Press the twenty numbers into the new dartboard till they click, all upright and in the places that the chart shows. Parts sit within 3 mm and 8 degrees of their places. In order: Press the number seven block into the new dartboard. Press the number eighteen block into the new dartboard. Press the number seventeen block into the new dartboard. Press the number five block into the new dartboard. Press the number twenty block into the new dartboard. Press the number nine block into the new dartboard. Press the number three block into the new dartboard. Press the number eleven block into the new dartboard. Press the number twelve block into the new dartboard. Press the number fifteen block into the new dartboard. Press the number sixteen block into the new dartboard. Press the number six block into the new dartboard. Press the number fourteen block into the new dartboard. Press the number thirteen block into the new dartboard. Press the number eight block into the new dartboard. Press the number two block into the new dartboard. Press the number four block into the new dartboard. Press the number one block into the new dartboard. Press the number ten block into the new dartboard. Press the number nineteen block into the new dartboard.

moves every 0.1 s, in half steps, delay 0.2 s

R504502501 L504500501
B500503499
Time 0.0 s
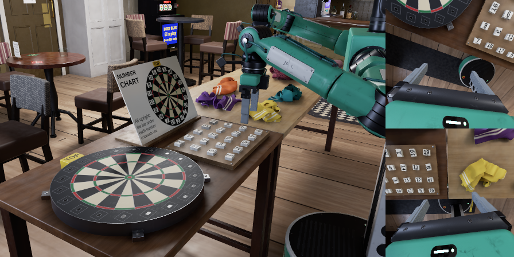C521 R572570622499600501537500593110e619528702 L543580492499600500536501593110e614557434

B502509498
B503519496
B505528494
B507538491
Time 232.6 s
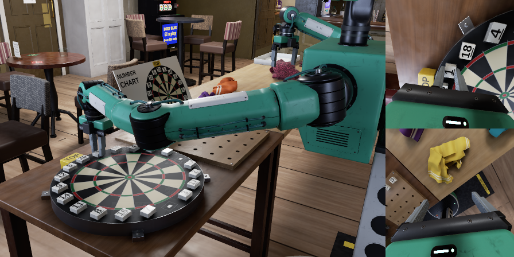C521 R605572646499600500586501550110e694553642 L422627519500600500586500450025e481571445

hold
hold
hold
L504498500
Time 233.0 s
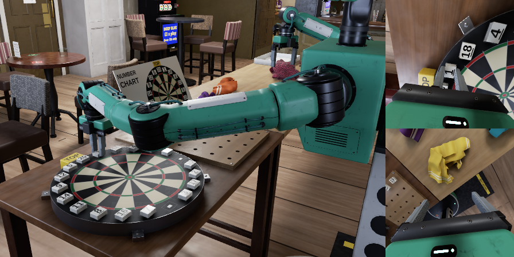C521 R604572646500600500586500550110e694553642 L422627519500600500586500450025e481571444

L504494500
hold
hold
hold
L504500498
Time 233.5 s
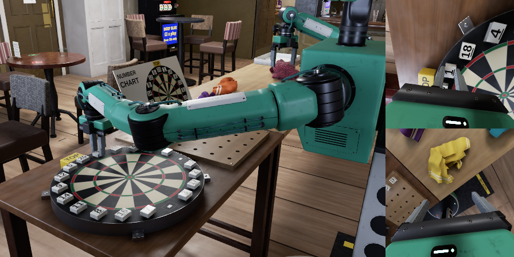C521 R604572646500600500586500550110e694553642 L422627519500600500586500450025e481571444

hold
R502502498
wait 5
L504500496500500500521
hold
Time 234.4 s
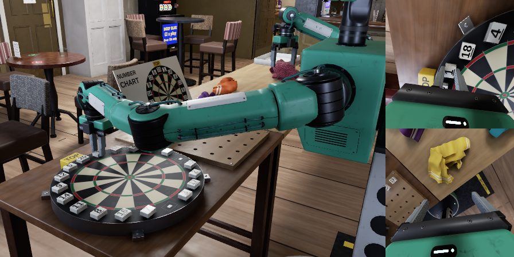C521 R604572646500600500586500550110e694553642 L422627519500600500586500450025e481571444

hold
L502502498
L502496498
L502474498
L506454500500498500500
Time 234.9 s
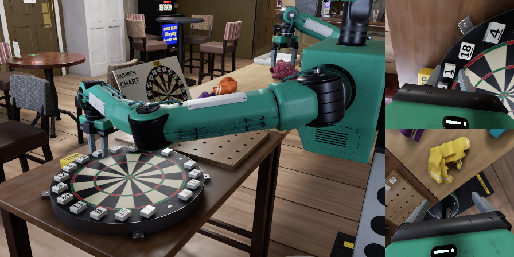C521 R604572646500600500586500550110e694553642 L423627519500600500586500450046e481571444

L526456508500492500500
L552470516500484500500
L574484526500472500500
L588490532502464500500
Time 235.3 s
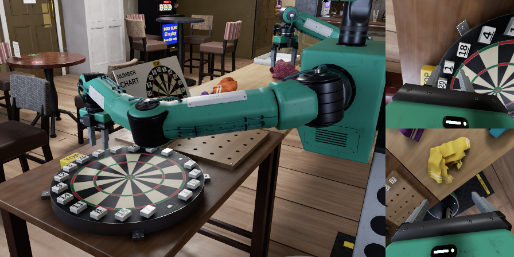C521 R604572646500600500586500550110e694553642 L428618521500600500589500455046e481569442

L596494536502462500500e500510516
L596498538500462498500
L596500542500460498500
L594502546500460498500
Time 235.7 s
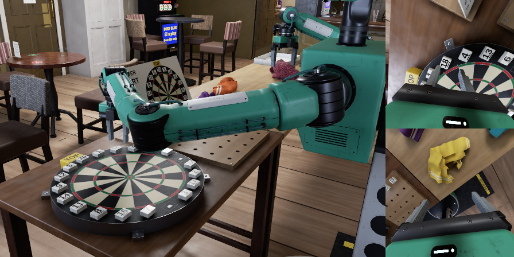C521 R604572646500600500586500550110e694553642 L444617528499600500597501476046e481570441

L592502548500460498500
L590500550500462500500
L590500552500462500500e504516556
L588500556502462498500e504510564
